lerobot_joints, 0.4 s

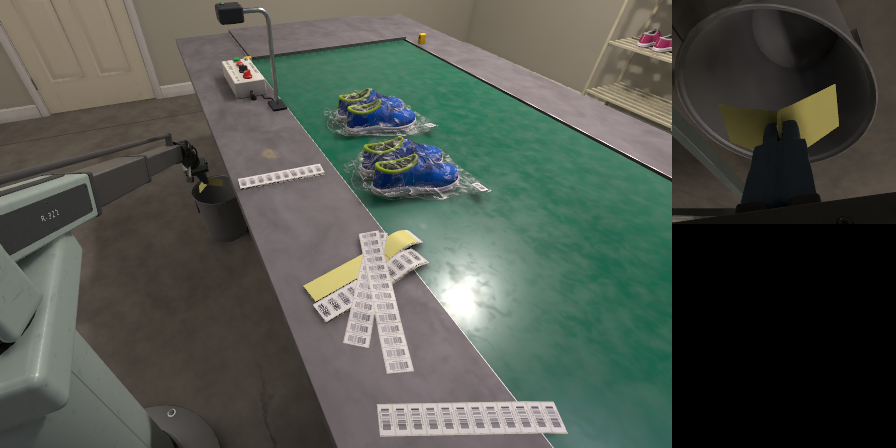R joints -71 67 283 319 -12 -47 -4, 426 1019 358, 25 28 -93, -96 18 -21, 2. Camera 409 -478 1339, 30 68 -67, 91 -40 1
{"j1.pos": -71.4, "j2.pos": 66.5, "j3.pos": 283.5, "j4.pos": 318.8, "j5.pos": -11.6, "j6.pos": -46.9, "j7.pos": -3.6, "grip.pos": 2}

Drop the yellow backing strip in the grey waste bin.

{"j1.pos": -71.4, "j2.pos": 64.6, "j3.pos": 310.2, "j4.pos": 337.7, "j5.pos": -12.8, "j6.pos": -44.7, "j7.pos": -2.7, "grip.pos": 5}
